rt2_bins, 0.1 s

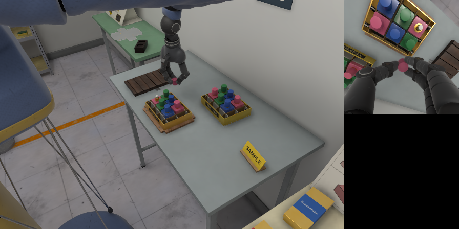R 694 -49 131, 7 8 -99, -21 97 6, 11, tips 0 -17 176, 15 15 178, -15 16 177. Base. Camera 38 -762 748, 50 58 -65, 71 -70 -8

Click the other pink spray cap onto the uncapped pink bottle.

0 110 132 131 129 128 139 255 128 128 128 128 128 128 128 128 128 128 128 128
